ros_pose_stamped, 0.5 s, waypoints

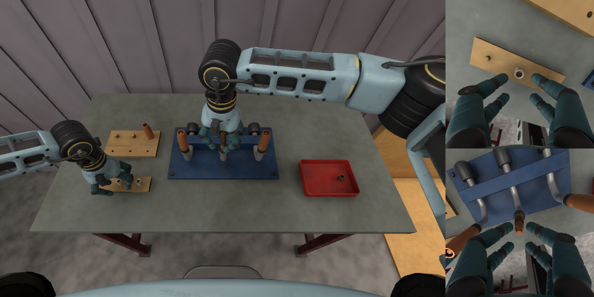R 439 5 184, 0 0 -100, -30 -96 0, 19, tips 18 -17 131, 19 17 131, -19 17 131, -19 -17 131. L 378 312 50, 0 0 -100, 39 -92 0, 34, tips 19 25 131, 19 -25 131, -19 -25 131, -19 25 131. Base. Head 0 57. Camera 124 2 632, 55 0 -84, 0 -100 0
right_pose: {position: {x: 0.4388, y: 0.0051, z: 0.1836}, orientation: {x: 0.989, y: -0.150, z: -0.002, w: 0.000}}
right_gripper: {position: 0.0187}
right_thumb: {thumb_x: 0.0184, thumb_y: -0.0175, thumb_z: 0.1306}
right_index: {index_x: 0.0186, index_y: 0.0175, index_z: 0.1307}
right_middle: {middle_x: -0.0186, middle_y: 0.0170, middle_z: 0.1307}
right_ring: {ring_x: -0.0186, ring_y: -0.0175, ring_z: 0.1310}
left_pose: {position: {x: 0.3781, y: 0.3117, z: 0.0498}, orientation: {x: -0.980, y: -0.197, z: 0.000, w: 0.001}}
left_gripper: {position: 0.0341}
left_thumb: {thumb_x: 0.0189, thumb_y: 0.0250, thumb_z: 0.1313}
left_index: {index_x: 0.0186, index_y: -0.0253, index_z: 0.1309}
left_middle: {middle_x: -0.0186, middle_y: -0.0251, middle_z: 0.1315}
left_ring: {ring_x: -0.0186, ring_y: 0.0251, ring_z: 0.1314}
base: {forward: 0.0000, left: 0.0000, turn_left: 0.000}
head: {pan: 0.003, tilt: 0.990}

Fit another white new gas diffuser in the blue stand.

right_pose: {position: {x: 0.4574, y: 0.0184, z: 0.1835}, orientation: {x: 0.693, y: -0.721, z: -0.002, w: 0.002}}
right_gripper: {position: 0.0186}
right_index: {index_x: 0.0186, index_y: 0.0170, index_z: 0.1306}
right_middle: {middle_x: -0.0186, middle_y: 0.0172, middle_z: 0.1307}
right_ring: {ring_x: -0.0186, ring_y: -0.0171, ring_z: 0.1305}
left_pose: {position: {x: 0.3780, y: 0.3118, z: 0.0498}, orientation: {x: -0.980, y: -0.197, z: 0.000, w: 0.000}}
left_gripper: {position: 0.0336}
left_thumb: {thumb_x: 0.0189, thumb_y: 0.0249, thumb_z: 0.1313}
left_index: {index_x: 0.0186, index_y: -0.0250, index_z: 0.1308}
left_middle: {middle_x: -0.0186, middle_y: -0.0250, middle_z: 0.1315}
left_ring: {ring_x: -0.0186, ring_y: 0.0250, ring_z: 0.1315}
base: {forward: 0.0000, left: 0.0001, turn_left: 0.000}
